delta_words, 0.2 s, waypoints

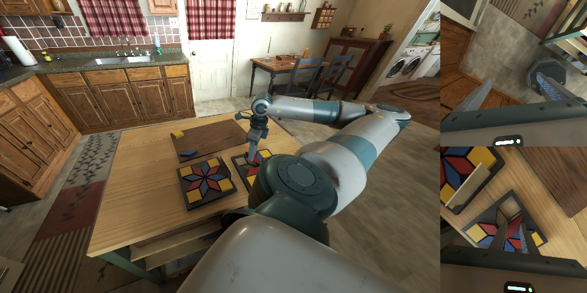R 153 490 501, 0 100 0, 45 0 89, 33. L -507 288 -288, 0 100 0, 52 0 85, 128. Base. Head -59 41. Camera 546, 0 66 76, 100 0 0

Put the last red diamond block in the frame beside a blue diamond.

R left 1 down 11 close 9 L right 0 tipaway 0 B500500500
